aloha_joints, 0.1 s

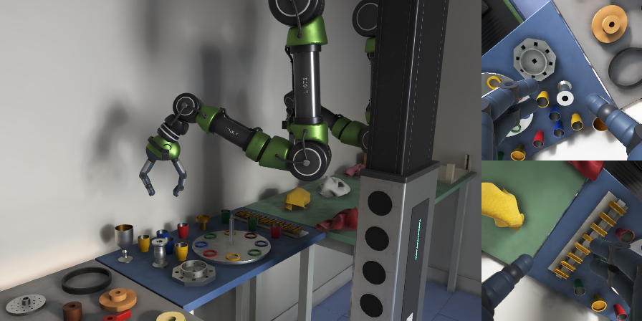R joints 1 -12 127 -29 -87 -137, 416 -277 1074, 0 0 -100, -65 76 0, 57, tips 0 -38 146, 12 36 147, -12 36 147. L joints 24 -13 128 -17 -78 -156, 382 391 1075, 0 0 -100, 64 77 0, 49, tips 0 34 145, 12 -32 147, -12 -32 147. Torso joints 819. Base. Camera -530 1118 1410, 64 -74 -21, -75 -66 1
[0.427, -0.224, 2.235, -0.289, -1.368, -2.726, 0.38, 0.000, 0.034, 0.145, 0.012, -0.032, 0.147, -0.012, -0.032, 0.147, 0.012, -0.201, 2.211, -0.505, -1.514, -2.387, 0.46, 0.000, -0.038, 0.146, 0.012, 0.036, 0.147, -0.012, 0.036, 0.147, 0.819, 0.000, 0.000, 0.000]

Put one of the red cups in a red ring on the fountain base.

[0.428, -0.225, 2.237, -0.288, -1.369, -2.728, 0.39, 0.000, 0.034, 0.145, 0.012, -0.032, 0.147, -0.012, -0.032, 0.147, -0.034, -0.221, 2.229, -0.504, -1.512, -2.389, 0.43, 0.000, -0.034, 0.145, 0.012, 0.034, 0.146, -0.012, 0.034, 0.146, 0.819, 0.000, 0.000, 0.000]
